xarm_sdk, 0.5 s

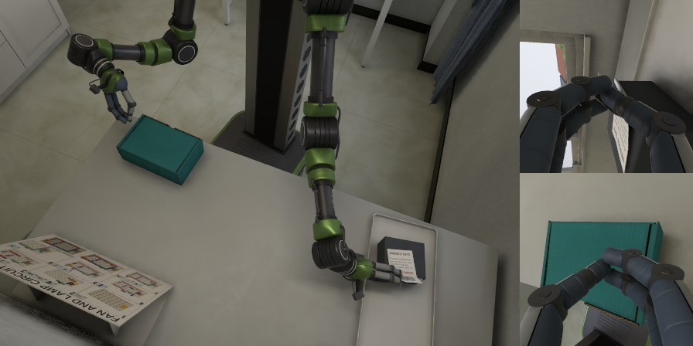R 517 -194 950, 35 54 -77, 33 -84 -44, 0, tips 0 -5 145, 12 5 146, -12 4 147. L 500 748 889, -36 92 -17, 6 -16 -98, 0, tips 0 3 143, 12 -4 144, -12 -3 146. Base. Camera 929 520 1904, -43 -23 -87, -53 85 4
right.set_servo_cartesian([516.8, -194.2, 950.4, -150.4, -28.1, 6.8])
right.set_gripper_position(0)
right.move_thumb(0.0, -4.6, 144.7)
right.move_index(11.5, 5.0, 146.2)
right.move_middle(-11.5, 3.7, 146.6)
left.set_servo_cartesian([500.4, 747.8, 889.3, -100.1, -0.1, 21.5])
left.set_gripper_position(0)
left.move_thumb(0.0, 3.3, 143.2)
left.move_index(11.5, -4.0, 144.4)
left.move_middle(-11.5, -2.9, 145.6)
base.move(0.0, 0.0, 0.0)

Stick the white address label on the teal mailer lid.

right.set_servo_cartesian([517.0, -194.3, 950.3, -150.3, -28.1, 6.8])
right.move_thumb(0.0, -2.9, 144.7)
right.move_index(11.5, 3.8, 145.3)
right.move_middle(-11.5, 2.0, 145.1)
left.set_servo_cartesian([500.0, 747.9, 930.9, -100.0, 0.0, 21.6])
left.move_thumb(0.0, 2.3, 143.2)
left.move_index(11.5, -3.0, 144.4)
left.move_middle(-11.5, -0.8, 144.6)
